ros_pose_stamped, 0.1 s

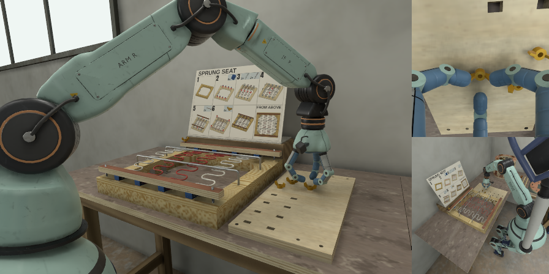R 477 -331 22, 0 1 -100, 56 83 0, 26, tips 0 -21 132, 18 10 133, -18 10 132. Base. Camera -234 -480 283, 81 56 -18, 56 -83 -4
pose: {position: {x: 0.4768, y: -0.3311, z: 0.0224}, orientation: {x: -0.292, y: -0.956, z: -0.003, w: 0.002}}
gripper: {position: 0.0255}
thumb: {thumb_x: 0.0000, thumb_y: -0.0212, thumb_z: 0.1322}
index: {index_x: 0.0181, index_y: 0.0102, index_z: 0.1325}
middle: {middle_x: -0.0176, middle_y: 0.0101, middle_z: 0.1319}
base: {forward: 0.0000, left: 0.0000, turn_left: 0.000}

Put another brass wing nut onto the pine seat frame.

pose: {position: {x: 0.4760, y: -0.3317, z: 0.0164}, orientation: {x: -0.293, y: -0.956, z: -0.003, w: 0.002}}
gripper: {position: 0.0259}
thumb: {thumb_x: 0.0000, thumb_y: -0.0213, thumb_z: 0.1323}
index: {index_x: 0.0183, index_y: 0.0099, index_z: 0.1327}
middle: {middle_x: -0.0179, middle_y: 0.0102, middle_z: 0.1321}
base: {forward: -0.0001, left: 0.0000, turn_left: 0.000}
